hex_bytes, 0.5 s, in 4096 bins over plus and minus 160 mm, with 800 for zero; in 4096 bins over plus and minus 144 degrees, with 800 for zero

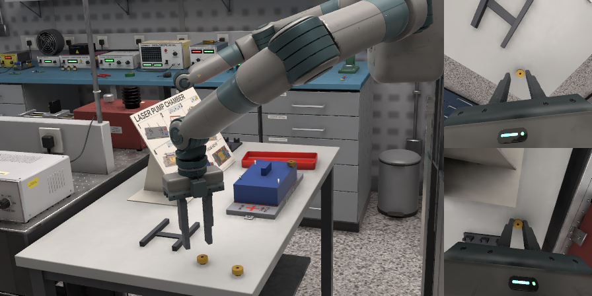R -158 615 1995, 0 100 1, -93 0 37, 25. L -88 576 1160, 0 100 1, 92 0 38, 42. Base. Camera 633, -2 29 96, 100 5 0

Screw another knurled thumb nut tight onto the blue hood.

6CE85F4948018057CDE12800800800800800800AB9800800800
